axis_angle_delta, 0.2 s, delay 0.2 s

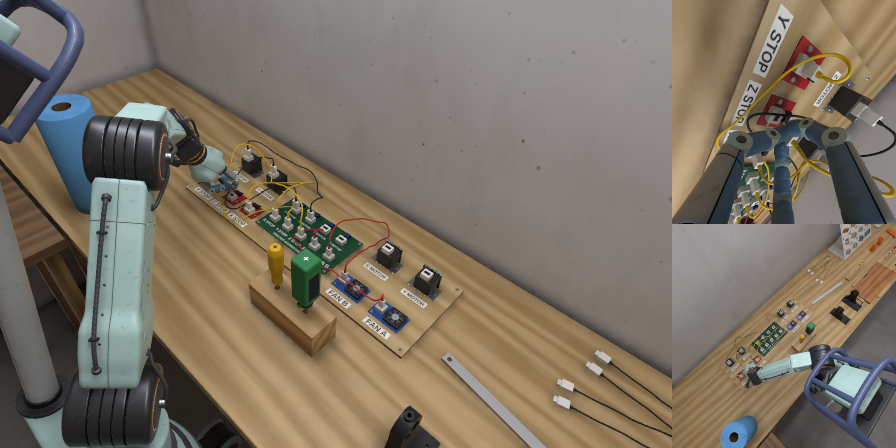R 454 396 922, 48 2 -88, 88 -2 48, 4, tips 0 -3 144, 12 4 145, -13 4 145. Base. Camera -55 -434 1679, 55 48 -69, 68 -73 4

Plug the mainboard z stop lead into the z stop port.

position: 0.0 0.0 -0.3; rotation: 0.87 -0.25 0.43 0.2; gripper: 0.1; thumb: 0.0 0.4 -0.2; index: -2.5 -0.6 -1.6; middle: 2.5 -0.6 -1.6
base: 0.0 0.0 0.0
